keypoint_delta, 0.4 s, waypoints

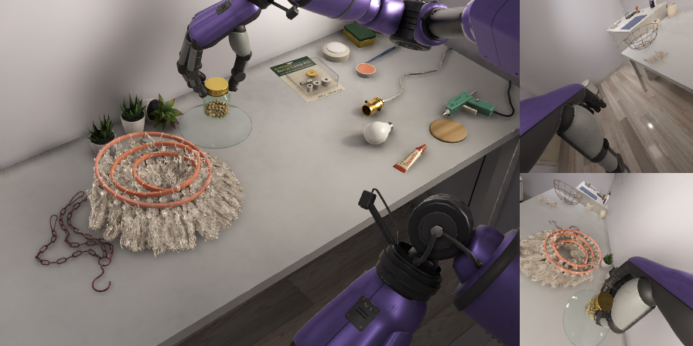R -70 1044 1487, 1 100 -2, -97 0 -24, 50, tips 26 44 217, 37 121 219, 7 120 220, -22 115 213, -48 118 191. L 137 989 596, 0 100 0, 78 0 62, 168, tips 26 18 216, 37 -182 218, 7 -183 219, -22 -184 213, -49 -181 180. Camera 1935, 2 67 74, 100 -4 0

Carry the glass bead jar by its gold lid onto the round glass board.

R499540507483500500511500508t502532492i499480495m501485495l500500500 L500500500500499499500499499
